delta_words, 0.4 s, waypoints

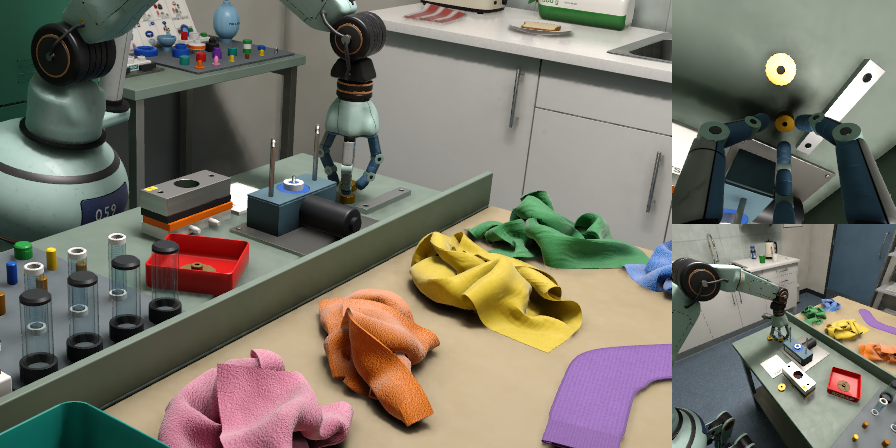R 55 536 1588, 0 100 0, 81 0 -58, 33, tips 0 -27 146, 20 11 146, -20 12 146. Base. Camera 570, 2 36 93, 100 -6 0

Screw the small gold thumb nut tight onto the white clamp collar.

R down 19 near 1 tipaway 0 close 12t500508500i497498500m505498501 B500500500
